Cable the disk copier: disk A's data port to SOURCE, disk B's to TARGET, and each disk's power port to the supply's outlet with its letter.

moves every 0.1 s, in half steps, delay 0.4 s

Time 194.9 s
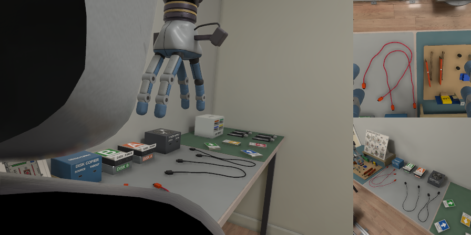C509 R500512361500600500449500414126t518426647i518574647m482574647r482426647e490414274

hold
B500498500
B500494500
B500488500
B500482500
B500475500
B500469500
B500464500
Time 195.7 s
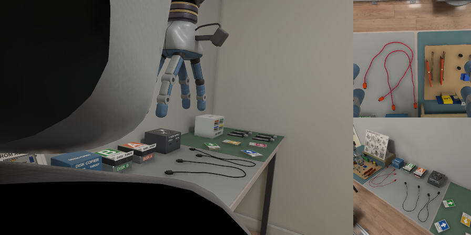C509 R501512362500600500449500414126t518426647i518574647m482574647r482426647e491414275

B500459500
B500454500
B500449500
B500444500
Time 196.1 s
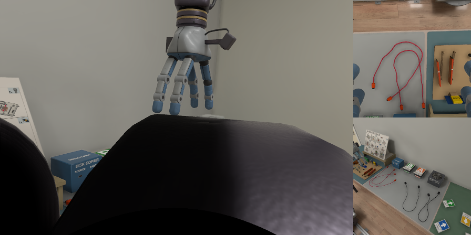C509 R507512372500600500449500414126t518426647i518574647m482574647r482426647e496414283

B501440500
B501437500
B500434500
B500431500
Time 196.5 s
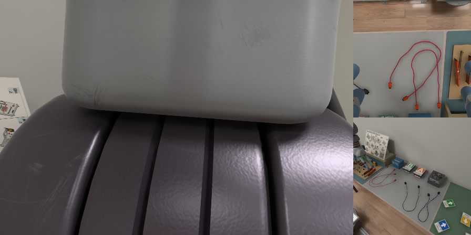C509 R518512389500600500449500414126t518426647i518574647m482574647r482426647e506414300

B500429501
B500428501
B500427500
B500426500
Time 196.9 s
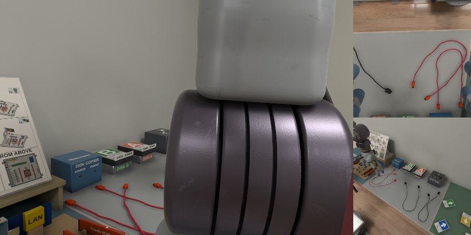C509 R532512413500600500449500414126t518426647i518574647m482574647r482426647e519414323

B500425500
B500426500
B500427500
B500428500
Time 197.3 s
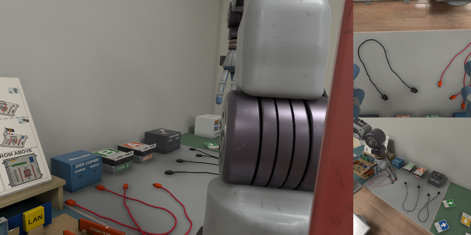C509 R548512440500600500449500414126t518426647i518574647m482574647r482426647e535414350

B500430500
B500432500
B500435500
B501439500
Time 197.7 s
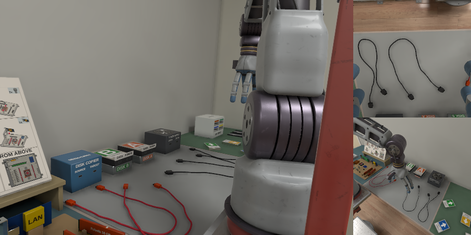C509 R564512467500600500449500414126t518426647i518574647m482574647r482426647e552414377

B501443500
B499447500
B499451500
B501456501
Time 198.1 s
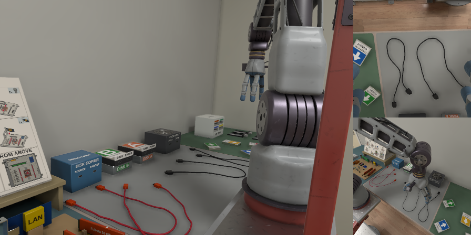C509 R579512492500600500449500414126t518426647i518574647m482574647r482426647e567414403

B501461501
B500467500
B500473499
B500479500
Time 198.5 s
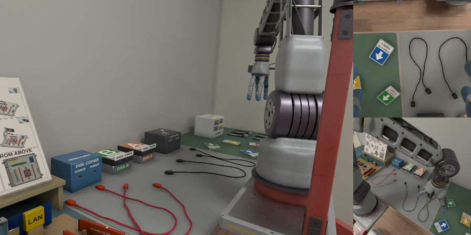C509 R590512511500600500449500414126t518426647i518574647m482574647r482426647e579414423

B500485500
B500490500
hold
hold
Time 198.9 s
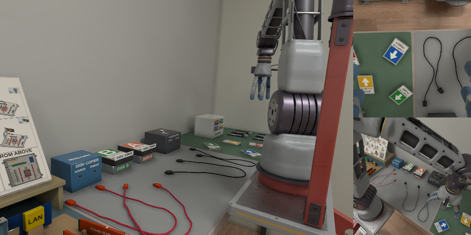C509 R597512523500600500449500414126t518426647i518574647m482574647r482426647e586414435

hold
hold
R497502500
R486510498500496500500t500504500i500496500m500496500r500504500
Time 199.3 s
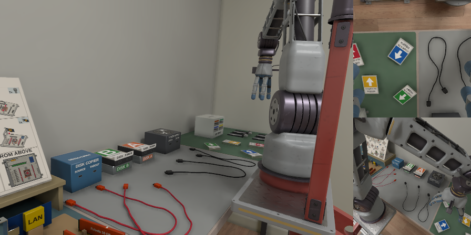C509 R599512526500600500449500414126t518426647i518574647m482574647r482426647e588414439

R469520495500490500500t500507500i500493500m500493500r500507500
R443536493500486500500t500510500i500491500m500491500r500509500
R423552491500482500500t500510500i500490500m500490500r500510500
R413560490500480500500t500508500i500490500m500490500r500510500
R412560489500478500500t500506500i500490500m500490500r500510500
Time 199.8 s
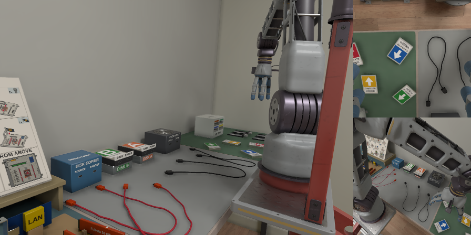C509 R597513526500600500450500414126t518427647i518573647m482573647r482427647e588414439

R409558489500478500500t500505500i500489500m500489500r500511500
R409558489500480500500t500506500i500489500m500489500r500511500
R409560489500480500500t500507500i500489500m500489500r500511500
R411560490500480500500t500508500i500489500m500489500r500511500
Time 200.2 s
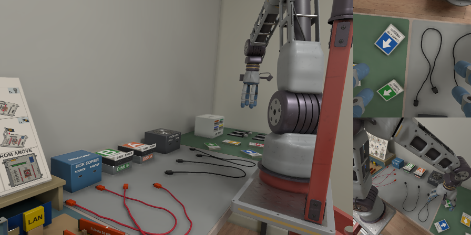C509 R583523524501600500461500408104t518440647i518560647m482560647r482440647e585415442

R412560489499478501500t500508500i500489500m500489500r500511500
R415564492500478503500t500508500i500489500m500489500r500511500
R425574495501480501500t500508500i500489500m500489500r500511500
R439586501500480500500t500508500i500490500m500490500r500510500
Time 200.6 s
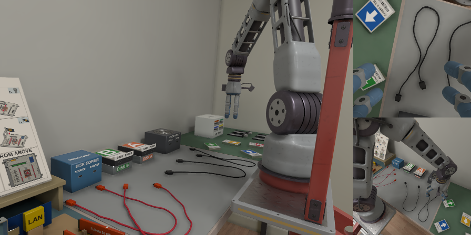C509 R563535522502600500476500403083t518448647i518547647m482547647r482453647e578417448

R456594506500480500500t500509500i500494500m500494500r500506500
R471596511501480501500t500510500i500496500m500496500r500504500
R483576509501486501500
R490552507500492500500t500506498i500489497m500489497r500511497
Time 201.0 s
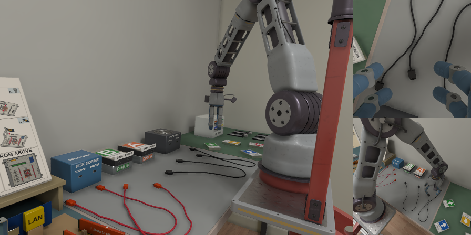C509 R545550521502600500491500400059t518458647i518534647m482534647r482466647e569422458

R496524504t500502500i500499500m500499500r500501500
R499508501t500502500i500499500m500499500r500501500
Rt500502501i500505501m500505501r500495501
Rt500502500i500503500m500503500r500497500
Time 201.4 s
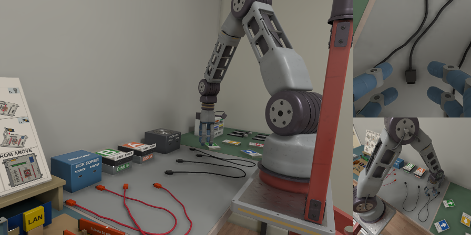C509 R538569523502600500505500400042t518469647i518527647m482527647r482473647e560431471

R500500500i500499500m500499500r500501500
R500508500t500501500i500498500m500498500r500502500
R501520499t500506498i500492498m500492498r500508498
R503534500t500501500i500499500m500499500r500501500
R501542501t500501500
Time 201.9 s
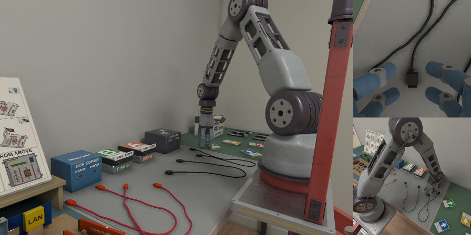C509 R537572523502600500507500400036t518473647i518526647m482526647r482474647e559433473

R500538500t500499501i500503501m500503501r500497501
R500526500
R500512500
R500504500500502500500
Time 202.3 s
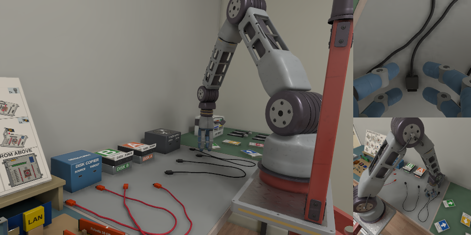C509 R538576523502600500507500400028t518477646i518521646m482521646r482479646e558435476

hold
hold
hold
R500504500
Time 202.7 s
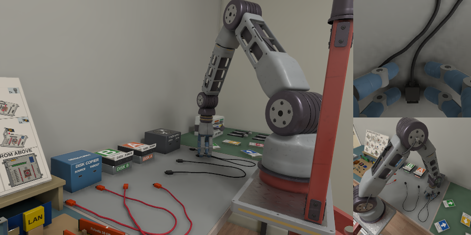C509 R538582523502600500507500400031t518476647i518523647m482523647r482477647e556438480

R500508500
R500510500
R500508500
R500500500
hold
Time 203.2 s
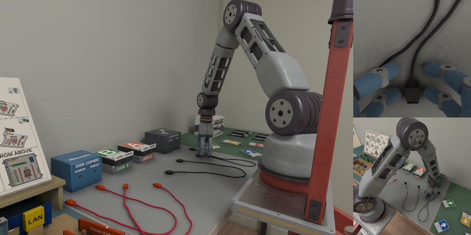C509 R538582523502600500506500400031t518476647i518523647m482523647r482476647e556438480

hold
hold
hold
hold
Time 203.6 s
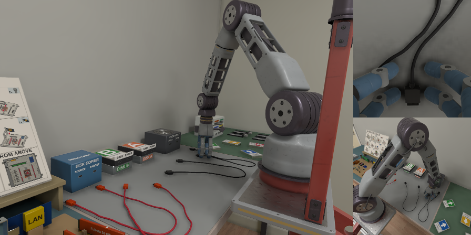C509 R538583523502600500506500400031t518476647i518523647m482524646r482476646e556439480

Rt500503500i500497500m500497500r500503500
R499502499t500505500i500495500m500495500r500505500
Rt500505500i500495500m500495500
Rt500505500i500495500m500495500r500505500
Rt500505500i500495500m500495500r500505500
Rt500505500i500495500m500495500r500505500
R499502501t500505500i500495500m500494500r500505500
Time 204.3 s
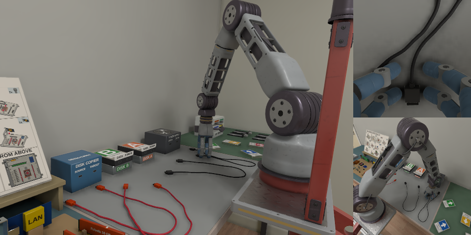C509 R537583523502600500506500400024t518480647i518520647m482522647r482479647e556439480

Rt500505500i500495500r500505500
Rt500505500i500495500m500498499r500500499
Rt500505500i500495500r500500499
Rt500505500i500495500
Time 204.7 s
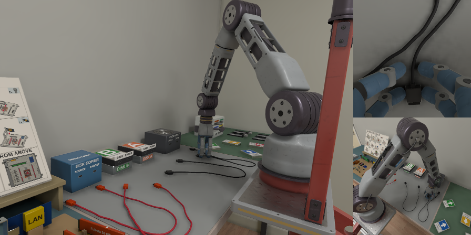C509 R537583523502600500506499400012t518486647i518515647m482520647r482484647e556439480

Rt500505500i500495500m500499500
Rt500505500i500494500m500499500
Rt500506499i500493499
Ri500492499
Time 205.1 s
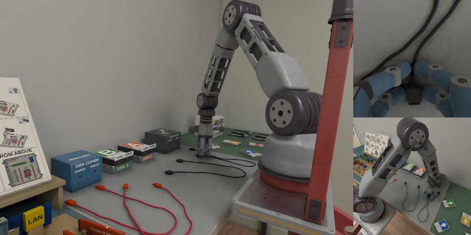C509 R537583523502600500506499400001t518492647i518509647m482520647r482484647e556439480

Rt500508496i500488495m500490497r500509497
Rt500518490i500474485m500475490r500523490
R499502501t500526483i500462473m500464480r500535480
R494494500500510500500t500527482i500460471m500462478r500537478
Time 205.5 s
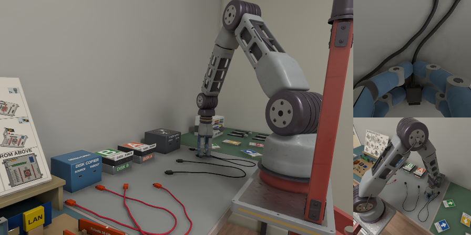C509 R537583523502600500506500400000t518495648i518508648m482520647r482484647e556439480

R484482499500522500500
R466464501501530499500
R448452503500534497500
R432460508498536496500
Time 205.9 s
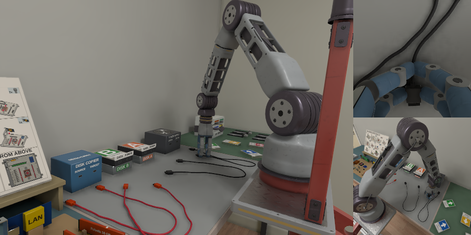C509 R537583523502600500505500400000t518498646i518507648m482517646r482486646e556439480

R420476513498536496500
R417492510500536497500
R422498504500536497500
R442502495499530499500
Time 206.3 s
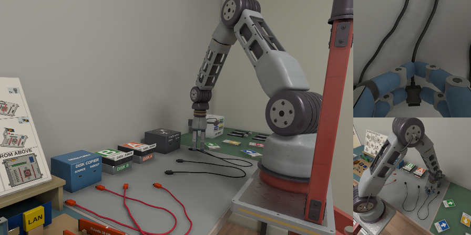C509 R529575523504600499482500402000t518498646i518507648m482517646r482486646e554436476

R463502490499524499500
R484500491500514500500
R494502497
hold
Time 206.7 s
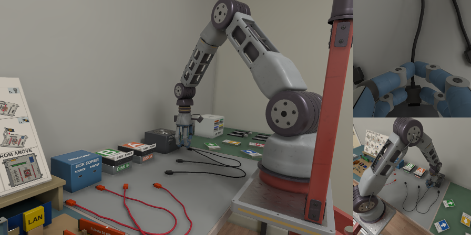C509 R512573525506600497457500410000t518498646i518507648m482517646r482486646e545440475

hold
hold
R493498504499502499500
R485496510499506499500
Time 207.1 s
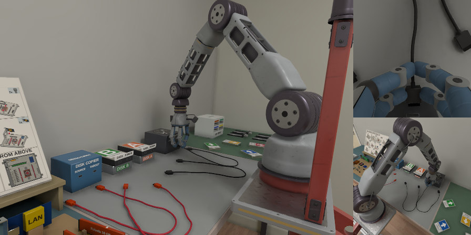C509 R509573524506600497449500414000t518498646i518507648m482517646r482486646e542441475

R483498509499504499500
R488498507
R489502506
R492502506
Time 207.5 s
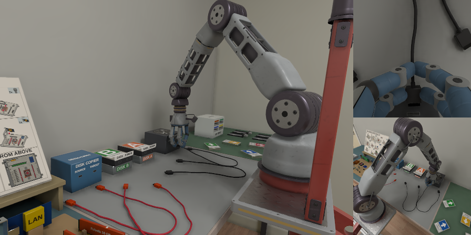C509 R508573525507600496448500414000t518498646i518507648m482517646r482486646e542441475

R489500506
R486498509501500501500
R482500511503500503500
R483500509504498504500
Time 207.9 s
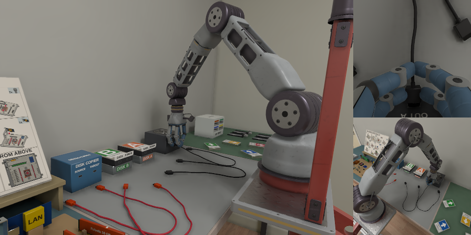C509 R505573526507600495447500415000t518498646i518507648m482517646r482486646e540443476

R486498509
hold
R489498506
hold
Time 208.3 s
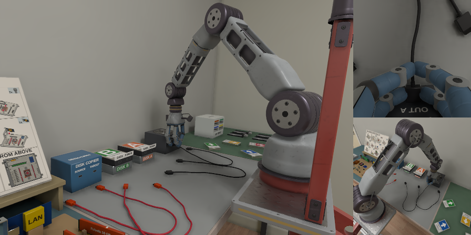C509 R503573527507600496447500415000t518498646i518507648m482517646r482486646e539444477

hold
R494500503
R500500500
R503500497
R506500497
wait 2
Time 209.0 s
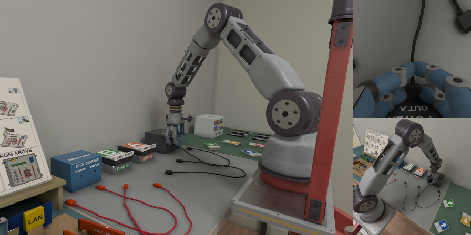C509 R503573528506600497448501415000t519498646i518507648m482517646r482486646e539444476

hold
R501500499t500521486i500464475m500467482r500532481
Rt500504495i500484489m500482492r500516492
Rt500485500i500509497m500502499r500496499
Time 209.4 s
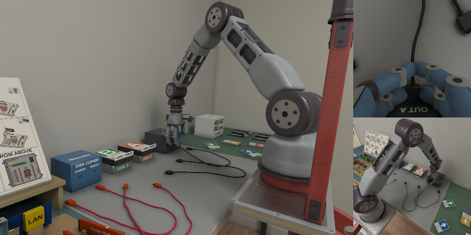C509 R503573527505600498448501415000t518498646i518507648m482517646r482486646e540443476

Rt500479501i500519500m500509501r500488501
R500500500t500480502i500519501m500510501r500487501
R500498500i500513501m500509501
R507488496m500503500r500497500
R516476485499498501500
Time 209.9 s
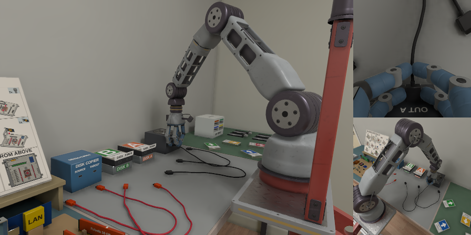C509 R503573527505600498448501415003t518490645i518509645m482518646r482483645e540443476

R530470462500484503500
R540472439500470503500
R544482424501462501500
R540498417501460501500
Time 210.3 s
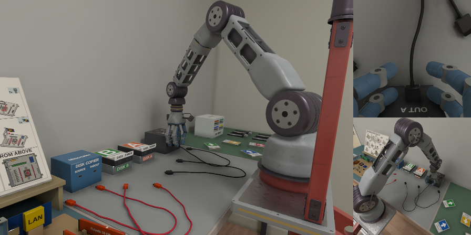C509 R505571526505600497448501414036t518474647i518526647m482527647r482473647e540442476

R528518417500460503500
R517532429500462503500
R505538453500468503500
R498532476500472503500
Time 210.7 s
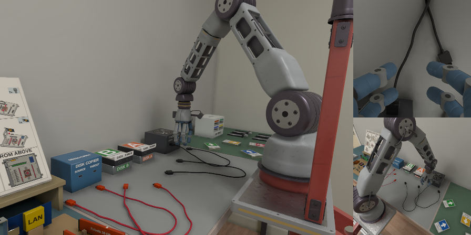C509 R513567513504600499468500405036t518474647i518526647m482527647r482473646e546433467

R497520492
R499506499500494500500
hold
hold
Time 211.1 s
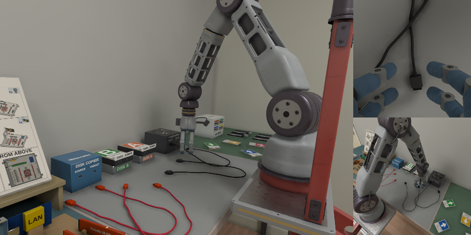C509 R515573500501600500494501400036t518474647i518526647m482527647r482473646e547430462

R500514500500498500500t500502500i500498500m500498500r500501500
R497528500500494500500r500502500
R497536500500494500500t500508497i500490497m500489497r500510497
R500532500500496500500t500501500i500499500m500498500r500502500
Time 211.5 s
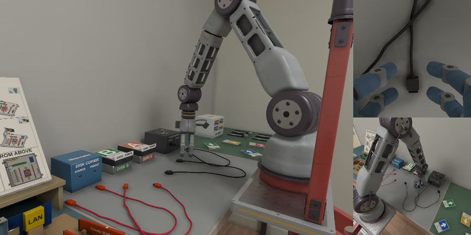C509 R515575500501600501500501400036t518474647i518526647m482527647r482473646e545431463

R500524500
R500514500500498500500
hold
hold
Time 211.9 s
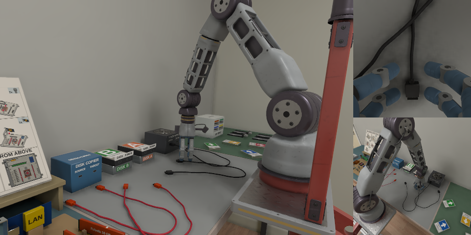C509 R515581500501600500503500400025t518479645i518521645m482521645r482478645e543434465

Rt500502500i500499500m500499500r500501500
R497502500t500505500i500496500m500496500r500504500
Rt500505500
Rt500505500i500496500m500496500r500504500
Rt500505500i500496500m500496500r500504500
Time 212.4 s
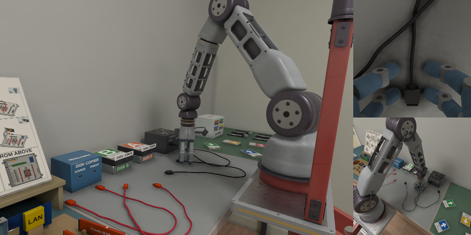C509 R515583500501600500504500400031t518477647i518524646m482523646r482476646e541436467

Rt500505500i500496500m500495500r500504500
Rt500505500i500496500r500504500
Rt500505500i500496500m500495500r500504500
Rt500505500i500496500m500495500r500505500
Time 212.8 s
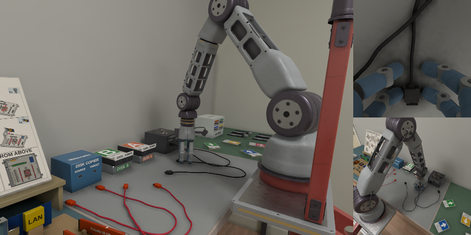C509 R514583499501600500504500400020t518483647i518519646m482521646r482480646e541436467

Rt500505500i500496500m500499500r500499500
Rt500505500i500495500r500499500
Rt500504500i500495500
Ri500495500
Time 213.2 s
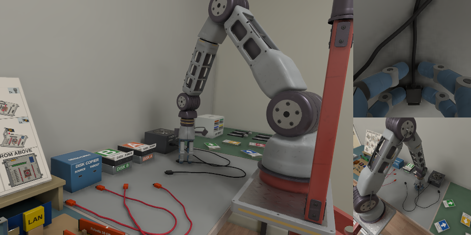C509 R514583499501600500504500400009t518489647i518515646m482520647r482484647e541436467

Rt500504500i500495500
Rt500506500i500494500
Ri500493499
Ri500492499
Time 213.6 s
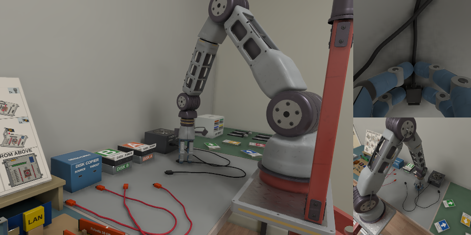C509 R514583499501600500504500400000t518495647i518510647m482520647r482483647e541436467

R500502500500502500500t500504498i500491498
R500490503500508500500t500509495i500488494m500491497r500509497
R502472510499516499500t500519489i500474485m500476490r500523490
R504444525499524499500t500528482i500462474m500465481r500535480
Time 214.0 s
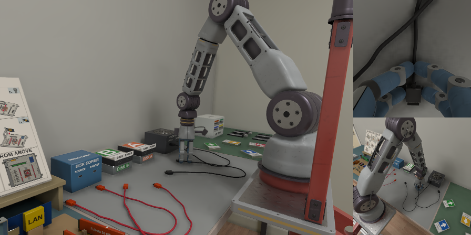C509 R514583500501600500504500400000t518496649i518510649m482520647r482483647e541436467

R503428544500528497500t500530480i500459471m500463479r500537478
R504440566500528497500t500527482r500536478
R506464585500528497500
R510484597500530497500
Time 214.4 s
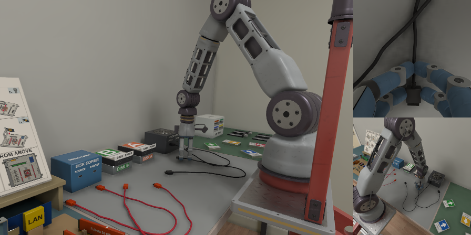C509 R515579501502600500496500400000t518498647i518508648m482517646r482485646e542435466

R509496599500528497500
R506510596498528496500
R503518588500528497500
R498528558500524497500
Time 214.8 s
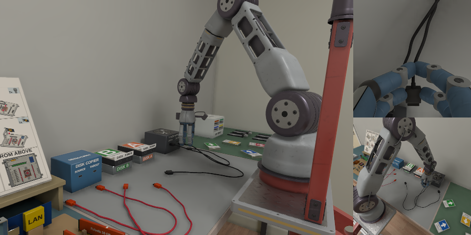C509 R516567516504600499475500403000t518499646i518508648m482517646r482486646e548432466

R494528527501518499500
R495520509501510499500
hold
hold
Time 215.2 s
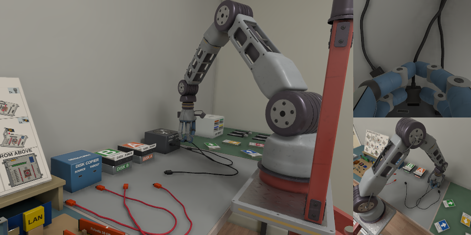C509 R517570536506600497455500411000t518499646i518509648m482517646r482486646e548440478

hold
hold
R495500506502494504500
R489498512503492508500
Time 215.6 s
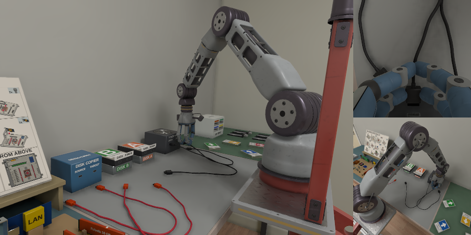C509 R517573538506600497449500414000t518499646i518509648m482517646r482486646e546445482

R488498510503494506500
R489500506
R490504505
R492502506
R488500507
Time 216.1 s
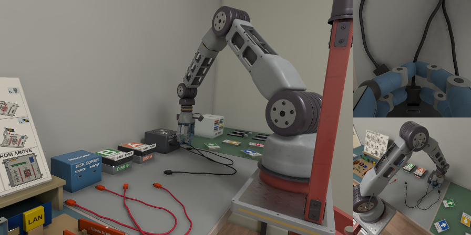C509 R515573539504600498452500412000t518499646i518509648m482517646r482486646e547444482

R485498508
R482498511499502501500
R483500509
R485500510501502501500
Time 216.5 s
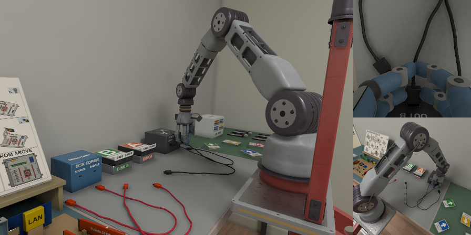C509 R513573540503600499453500412000t518499646i518509648m482517646r482486646e546445483

hold
hold
hold
R496500504
